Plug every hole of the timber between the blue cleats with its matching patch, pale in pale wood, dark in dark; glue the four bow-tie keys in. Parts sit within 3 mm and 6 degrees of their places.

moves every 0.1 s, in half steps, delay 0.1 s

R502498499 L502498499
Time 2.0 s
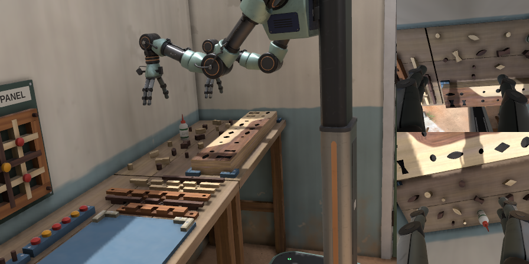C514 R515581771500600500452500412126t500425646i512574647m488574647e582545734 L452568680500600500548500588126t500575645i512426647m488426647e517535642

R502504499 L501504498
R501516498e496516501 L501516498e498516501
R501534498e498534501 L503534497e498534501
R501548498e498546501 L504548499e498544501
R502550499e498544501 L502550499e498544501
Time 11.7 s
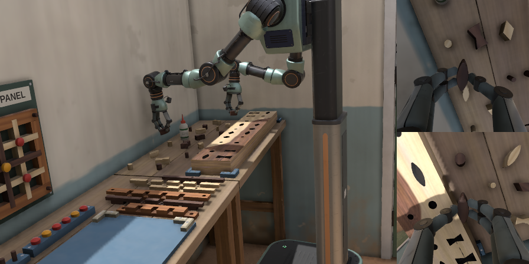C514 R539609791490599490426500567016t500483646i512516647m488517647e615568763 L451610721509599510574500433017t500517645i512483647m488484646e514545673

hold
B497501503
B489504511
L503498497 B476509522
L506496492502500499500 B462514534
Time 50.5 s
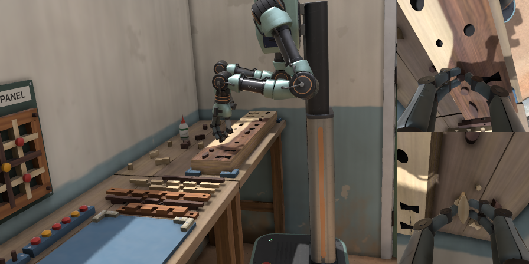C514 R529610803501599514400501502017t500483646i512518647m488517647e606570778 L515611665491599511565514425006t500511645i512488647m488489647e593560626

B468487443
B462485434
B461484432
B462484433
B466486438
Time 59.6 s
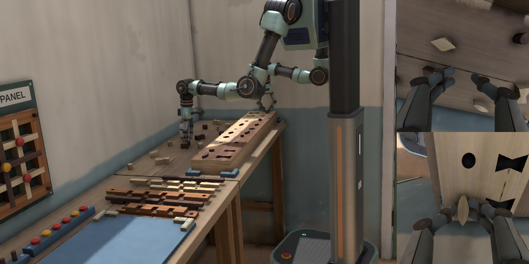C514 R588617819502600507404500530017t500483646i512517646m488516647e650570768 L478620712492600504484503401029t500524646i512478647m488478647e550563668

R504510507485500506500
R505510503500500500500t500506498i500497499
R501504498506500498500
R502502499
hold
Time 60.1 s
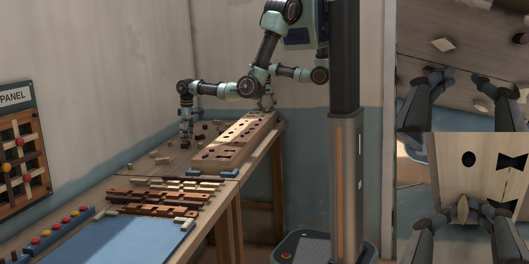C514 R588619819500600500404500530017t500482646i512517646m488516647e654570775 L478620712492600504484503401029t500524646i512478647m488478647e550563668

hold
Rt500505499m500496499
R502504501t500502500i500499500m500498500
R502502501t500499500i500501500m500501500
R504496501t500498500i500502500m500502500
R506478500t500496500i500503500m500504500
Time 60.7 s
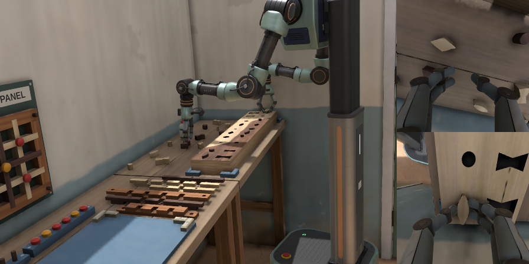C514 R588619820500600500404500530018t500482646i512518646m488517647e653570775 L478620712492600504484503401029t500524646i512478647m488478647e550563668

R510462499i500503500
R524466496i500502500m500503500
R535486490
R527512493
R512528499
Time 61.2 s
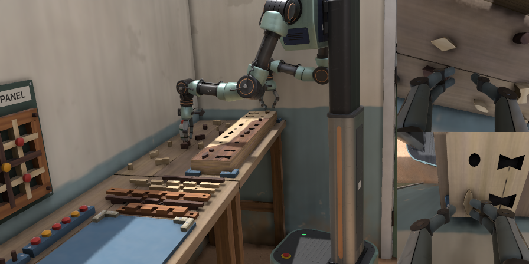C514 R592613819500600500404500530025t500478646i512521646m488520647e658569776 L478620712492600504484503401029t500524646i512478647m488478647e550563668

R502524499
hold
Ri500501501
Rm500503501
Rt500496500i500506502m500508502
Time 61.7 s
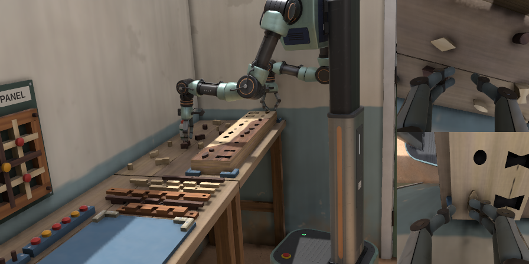C514 R593616819499600501405499530023t500478646i512519645m488519646e660569776 L478621712492600504484503401029t500524646i512478647m488478647e550563668

R504500499t500494500i500510502m500511502
R504492499i500511502m500513502
R502486499i500511501m500512501
R502484499i500504500m500504500
R501486498i500499499m500498499
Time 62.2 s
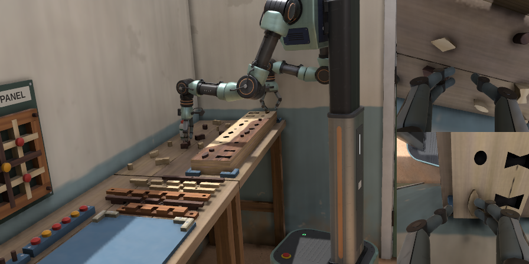C514 R593615819500600500405500530041t500473646i512530647m488531647e660569776 L478621712492600504484503401029t500524646i512478647m488478647e550563668

Ri500496499m500496499
hold
Ri500498500m500498500
hold
B503506502
B508516505
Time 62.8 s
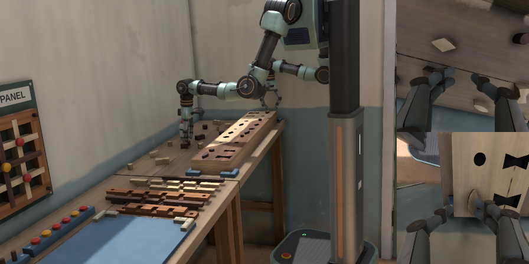C514 R593614819500600500405500530037t500473646i512527646m488527647e659569776 L478620712492600504484503401029t500524646i512478647m488478647e550563668

B515529509
B521540512
B525550515
B527556517
B529560519
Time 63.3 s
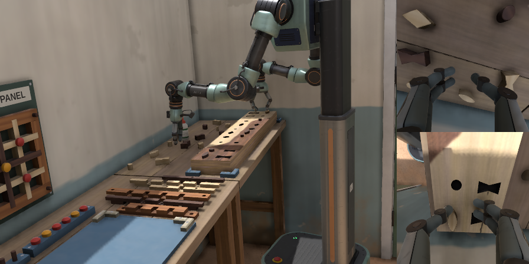C514 R575614809500600500404500526037t500472646i512527646m488527647e642569769 L463620699492600504487503401029t500524646i512478647m488478647e536563657

B529559519
B529558518
B526552516
B523546515
R502500501 B518535512
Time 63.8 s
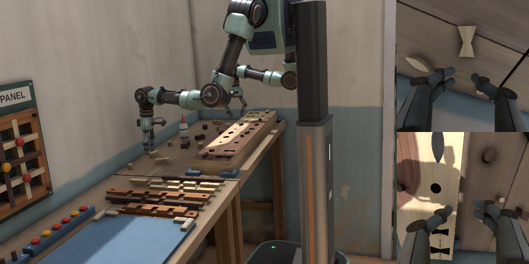C514 R538613788500600500402500520037t500472646i512527646m488527647e609569753 L434621671492600504493503400029t500524646i512478647m488478647e510563634

B513525508
B507513504
hold
hold
hold
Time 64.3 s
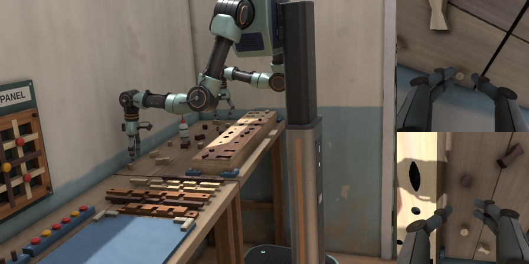C514 R525614780500600500402500518037t500472646i512527646m488527647e597569747 L424621660492600503496503400029t500524646i512478647m488478647e501564625

hold
hold
hold
hold
hold
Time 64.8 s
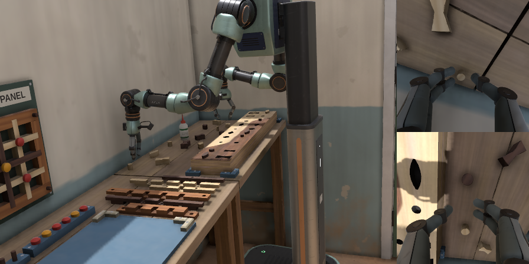C514 R525614780500600500402500518037t500472646i512527646m488527647e596569747 L424621661492600503496503400029t500524646i512478647m488478647e501563625

hold
hold
R492498515 L494498500
R476498534 L484498502
R455498564 L478496504
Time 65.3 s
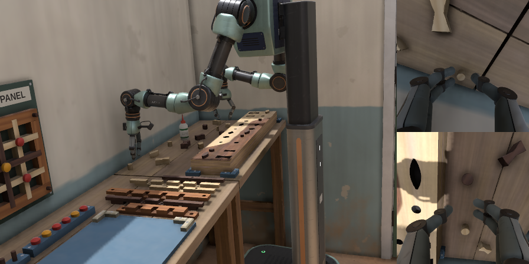C514 R524614782500600500402500518037t500472646i512527646m488527647e594569750 L423620661492600503496503400029t500524646i512478647m488478647e500563626

R441500589 L477496506
R433504604500498500500 L479498506
R430510608 L483496505
R433520604 L490496501
R438526592
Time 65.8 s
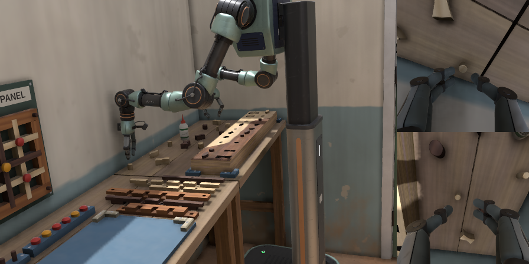C514 R510615804501600499401501517037t500472646i512527646m488527647e579564765 L418620662492600503496503400029t500524646i512478647m488478647e496561628

R456522566
R473514545
R489508520
hold
hold
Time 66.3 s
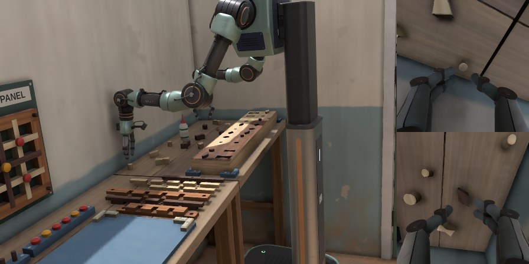C514 R499620820500600499401501517037t500472646i512527646m488527647e564556774 L417620662492600503496503400029t500524646i512478647m488478647e496561628

hold
hold
hold
hold
hold
R503516497500498500500 L501516498
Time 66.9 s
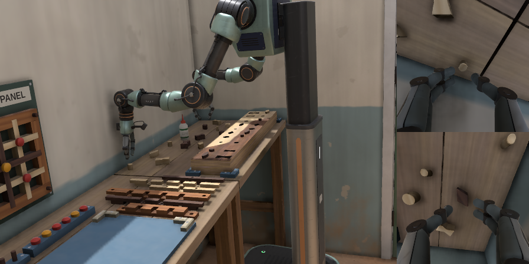C514 R499620820500600500401500517037t500472646i512527646m488527647e564557774 L417620662492600503496503400029t500524646i512478647m488478647e496561628

R501536498 L501536496
R501546498 L501546498
R499540498t500505500i500496500m500496500 L500542500t500495500i500504500m500505500
R501530498t500506500i500495500m500495500 L502532499i500505500m500506500
R501516498t500506500m500495500 L501518498t500495500i500505500
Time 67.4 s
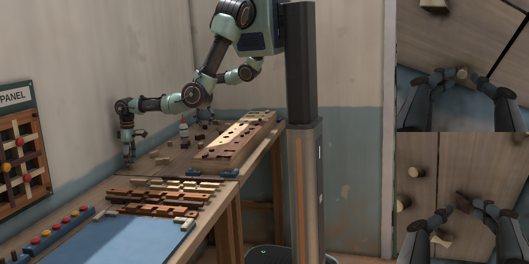C514 R499630819501600500401501516034t500475646i512525647m488526647e562556773 L417630662492600503496503400025t500522646i512479647m488480647e495561630

R502506499t500506500i500495500m500495500 L501508498t500494500i500505500m500506500
Rt500506500i500495500m500495500 Lt500495500i500505500m500506500
Rt500506500i500495500m500495500 Lt500495500i500505500m500506500
R504496499t500503499i500499500m500499500 L502496499t500498499i500501499m500502499
R509488493500502500500t500506497i500497498m500496498 L502492499t500495498i500503499m500504498
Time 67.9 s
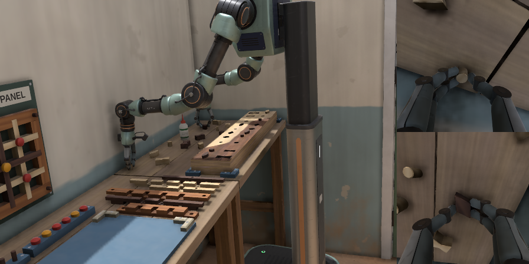C514 R499631819500600500401500516023t500480647i512521647m488521647e561556773 L417631662492600503496503400014t500517646i512484647m488486648e495561631

R517478487500504500500i500496498 L504484501t500493497i500504498
R538462471498510501500t500507497i500494498m500494498 L507470504501500502500i500505498m500505498
R560450452496516501500t500507498 L512456507501500504500
R579442435496522501500 L518440512499500504500
R592440427494524502500 L522432519500500506500
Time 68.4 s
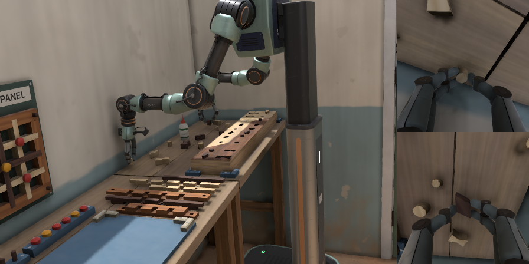C514 R507623812500600499403500524022t500481645i512521646m488521646e572561770 L418625663490599504496503400013t500516646i512485646m488486647e497562629

R599444421494526502500 L528434527500500508500
R598450419494526502500 L536446534501500510500
R599464417494528500500 L537462537501500512500
R602476418492528500500 L534478534501500510500
R603488416491528498500 L525490524500500508500
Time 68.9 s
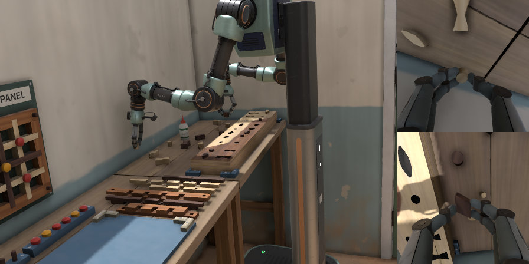C514 R532611792497600495411500546022t500481646i512521646m488521646e604563766 L426611671482598504496503400013t500516646i512485646m488486647e505565631

R607496413491528498500 L519496517500500506500
R605500413492530500500
R605500413492530500500
R598498419493528498500
R589498426493524498500
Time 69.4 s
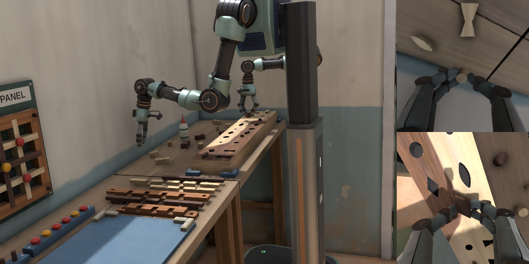C514 R559610770495599490426504567022t500481646i512521646m488521646e638545768 L429610674478598504496503400013t500516646i512485646m488486647e511567635

R567498442494518500500
R545498461496512499500 L500498500
R522500482
hold
hold
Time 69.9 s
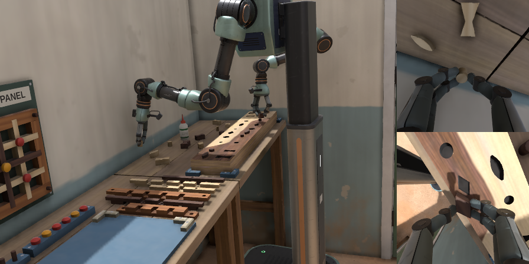C514 R572610759495599487435507575022t500481646i512521646m488521646e650528772 L429610674478598504496503400013t500516646i512485646m488486647e511567635

hold
hold
R488504487
R475508476
R469510469499498498500
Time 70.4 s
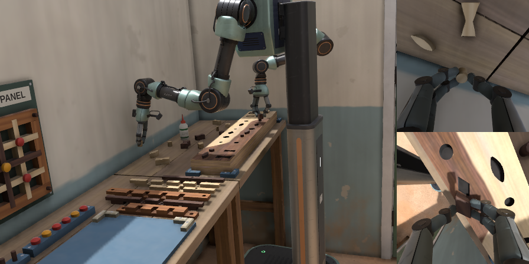C514 R570611758495599487435507575022t500481646i512521646m488521646e650531768 L429610675478598503496503400013t500516646i512485646m488486647e511567635

R471512471
R477514477
R490514488
R499512498
R502512501
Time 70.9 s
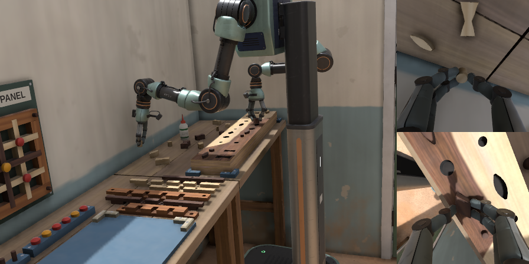C514 R565615753496599487434508574022t500481646i512521646m488521646e644549741 L429611674478598504496503400013t500516646i512485646m488486647e511567635

R502508501
R505504503
R503502503504500499500
R502504501509500495500
R499504498517500493500
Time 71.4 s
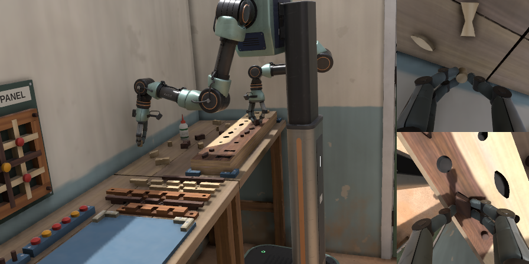C514 R565617754497599488434507575022t500481646i512521646m488521646e643549740 L429610674478598504496503400013t500516646i512485646m488486647e511567635

R498504492525500491500
R499504490525500491500
R500506492509500495500
R503508497498500501500
R504508501494500502500
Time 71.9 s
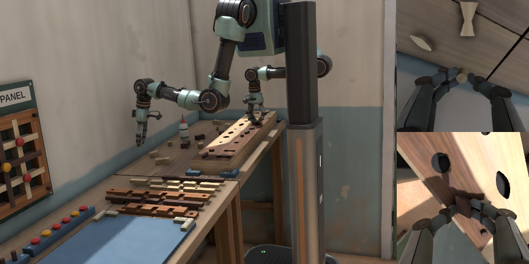C514 R564618752503600502434500575022t500482646i512521647m488521647e634553716 L429611674478598504496503400013t500516646i512485646m488486647e511567635

hold
hold
hold
hold
R502502499t500503499i500497499m500497499
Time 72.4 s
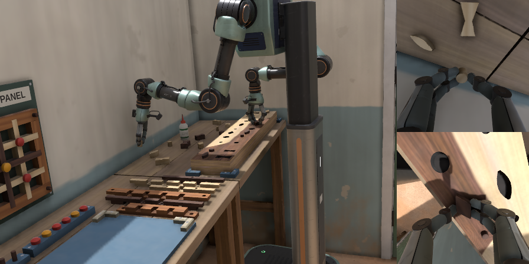C514 R565619753502600500434501575022t500482646i512521646m488521647e635553719 L429611674478598504496503400013t500516646i512485646m488486647e511567635

Rt500499500i500499500m500499500
Rt500498500i500502500m500502500
R503496497t500497500i500503500m500503500
R505478496t500497500i500504500m500504500
R506460492i500503500
R513466480t500497500m500501500
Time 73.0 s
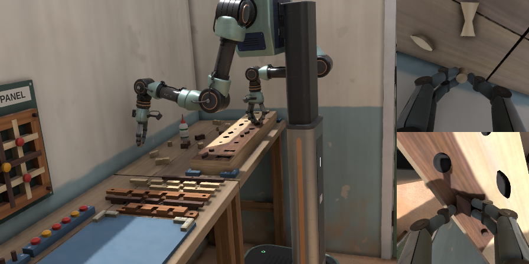C514 R565616752502600500434501575029t500478646i512524646m488524647e635553718 L429611674478598504496503400013t500516646i512485646m488486647e511567635

R518486468i500499500m500499500
R515512473m500499500
R507528488
R504524499
R501510502
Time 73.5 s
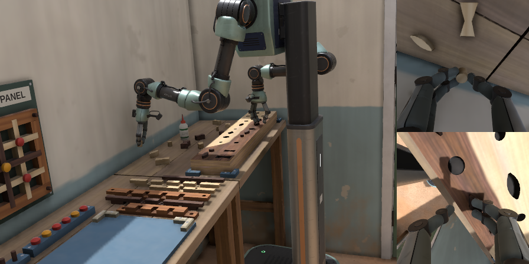C514 R567616747502600500434501575030t500476646i512523646m488523646e635550709 L429610674478598504496503400013t500516646i512485646m488486647e511567635

Ri500501501
Ri500502502
R504506499498500501500t500496500i500507502m500507502
R498500501497500503500t500487500i500517502m500518502
R484492502494502508500t500487500i500521502m500521501
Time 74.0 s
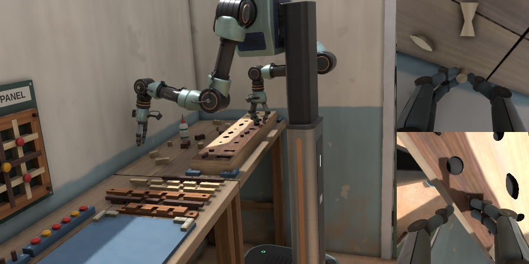C514 R567616747501600500434500575032t500474646i512523646m488523646e636549709 L429611674478598504496503400013t500516646i512485646m488486647e511567635

R451486511490508525500i500521500m500521500
R419484516483514542500i500508499m500511499
R393488519474516557500i500498500m500499500
R379494521468518565500i500494500m500494500
R371498523465518568500
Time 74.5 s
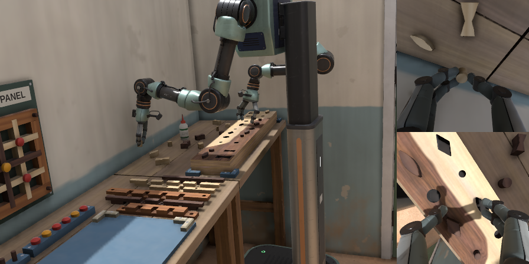C514 R548614751468594488443491582062t500462646i512541647m488542647e642550730 L429610674478598504496503400013t500516646i512485646m488486647e511567635

R369498522463518568500
R375500522464516564500
R384502522466514559500
R387502521466512557500
R387504521464512558500
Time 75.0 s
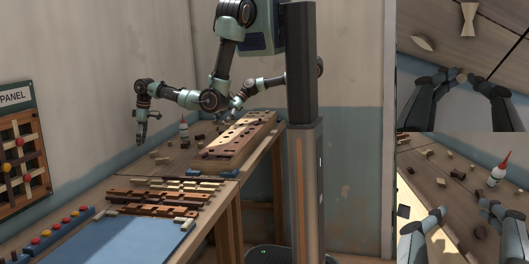C514 R515613756423556471460492591058t500462646i512537647m488538647e633557744 L429610674478598504496503400013t500516646i512485646m488486647e511567635

R401502517468508548500
R425500512477506537500
R456498506486502523500
R482498501
hold
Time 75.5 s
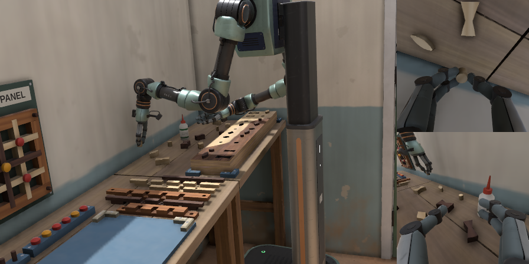C514 R495613759408521467466501594058t500462646i512537647m488538647e612567743 L429611674478598504496503400013t500516646i512485646m488486647e511567635

hold
hold
B500500498
B498499493
B495497484
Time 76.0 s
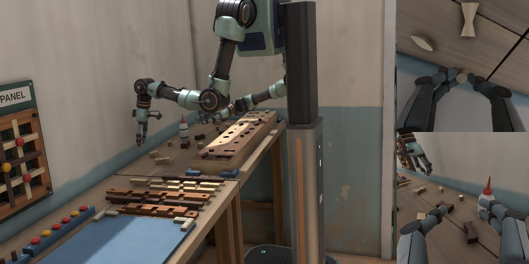C514 R495613759408521467466500594058t500462646i512537647m488538647e611567743 L429611675478598504495503400013t500516646i512485646m488486647e511567635

B492495474
B489494464
L506496500 B487493456
B484492448
R502498499 B482491441
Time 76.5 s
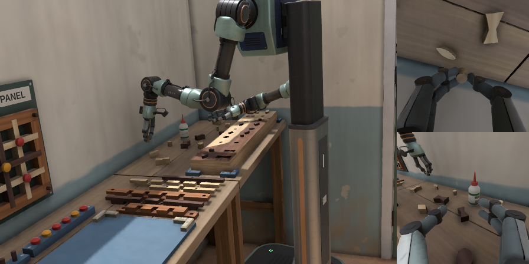C514 R512613769405521478478500597058t500462646i512537647m488538647e623567739 L436610692479598506483503401013t500516646i512485646m488486647e512567642

B480490434
R502498499501502502500 B479489427
B477488423
B476488420
B474488416
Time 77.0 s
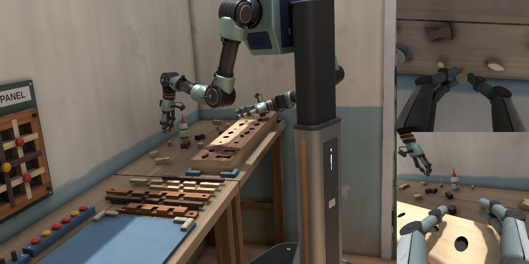C514 R549613781402521503504500600058t500462646i512537647m488537647e649567725 L457611726481598511459503409013t500516646i512485646m488486647e517567658

B474488415
B474487414
B474487414
B475488415
B476488419
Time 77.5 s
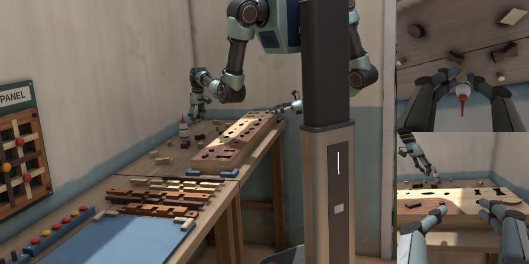C514 R597613783408521533534500594058t500462646i512537647m488537647e675567699 L492611758485598516433503425013t500516646i512485646m488486647e529567675

B476488422
B478489428
B480490433
B482491440
B484492448
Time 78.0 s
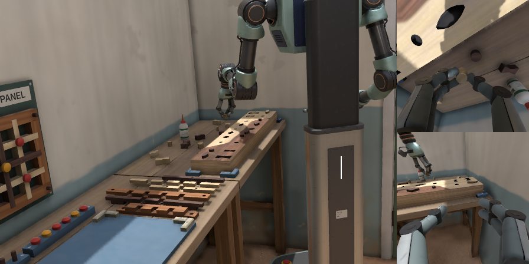C514 R641613771421520558559500581058t500462646i512537647m488537647e692567665 L533610777491598520415503447013t500516646i512485646m488486647e547567688

B487493456
B490494464
B492496473
B495497482
hold
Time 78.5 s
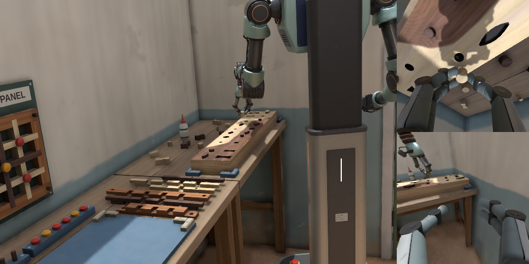C514 R657613763428521566568500573058t500462646i512537647m488537647e696567653 L550610781493598521410503457013t500516646i512485646m488486647e553567691

hold
hold
B500500500
hold
hold
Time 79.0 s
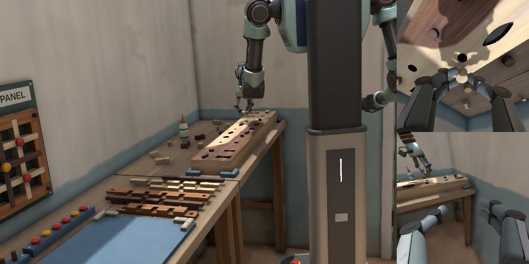C514 R657613763429521567568500573058t500462646i512537647m488537647e696567652 L551611782493598521409503458013t500516646i512485646m488486647e554567691

hold
hold
R510498483 L505500503
R523498463 L510500506498500499500
R543502432 L514498506
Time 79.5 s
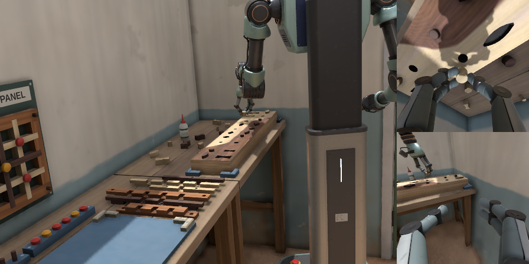C514 R659613760429521567568500573058t500462646i512537647m488537647e697567651 L552611782493598521409503458013t500516646i512485646m488486647e554567691

R557506412 L514498505498500499500
R562516400 Lt500493497i500504499
R557522407 L504498499
R545524430500498500500
R528518457
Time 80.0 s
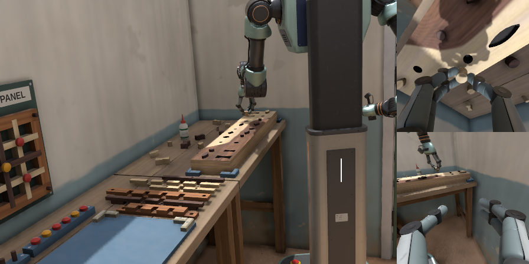C514 R673617739429521567568500573058t500462646i512537647m488537647e709558637 L554611783494598519409503458013t500515645i512484647m488486647e556567694

R511510480
hold
hold
R499498496
hold
hold
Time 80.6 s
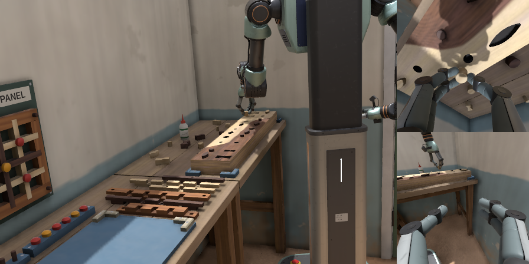C514 R675619735428521566568500574058t500462646i512537647m488537647e712556635 L554611783494598519409503458013t500515645i512484647m488486647e556566694

hold
R499498498
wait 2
L499498498498500499500
L498500499497502497500
L498500499497502497500
L497498497497500497500
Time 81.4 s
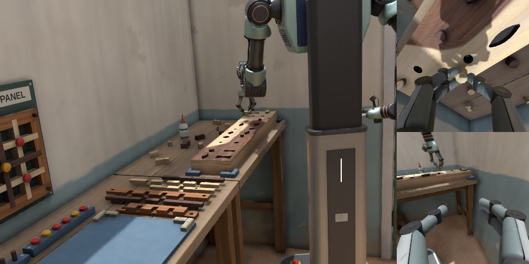C514 R675619735428521566568500574058t500462646i512537647m488537647e712556635 L554611783496598518409503459013t500515645i512484647m488486647e555566695

hold
hold
hold
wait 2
L498500499
hold
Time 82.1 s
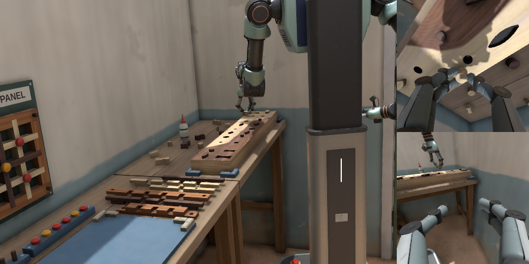C514 R675619735428521566568500574058t500462646i512537647m488537647e712556635 L554611783497599517409504458013t500515645i512484647m488486647e555566695

hold
L500498500
hold
hold
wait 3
L496512478
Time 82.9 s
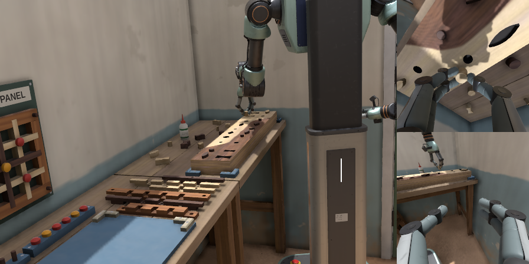C514 R675619735428521566568500574058t500462646i512537647m488537647e712556635 L554611783497599517409504458013t500515645i512484647m488486647e555566695

L492524463500498500500
L493526467t500495498i500505498m500506498
L497516488
L499512498
L502510499
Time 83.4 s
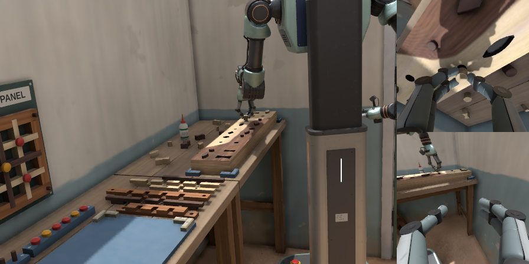C514 R675619734428521566568500574058t500462646i512537647m488537647e712556635 L553616778497599517410504458013t500516645i512484646m488486647e554567690

L503506497
L502504493
L500504492497500497500
L500504494491500496500
L496504501483500492500
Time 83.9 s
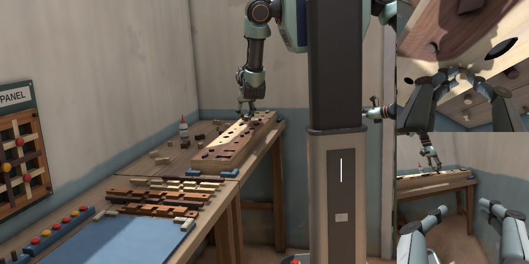C514 R675619735428521566568500574058t500462646i512537647m488537647e712556635 L553617778498599515410504458013t500516645i512485646m488487647e554567691

L495506505481500491500
L495506504486500494500t500495499i500504499m500504499
L496504501
L498502499m500505498
Lt500495499i500505499
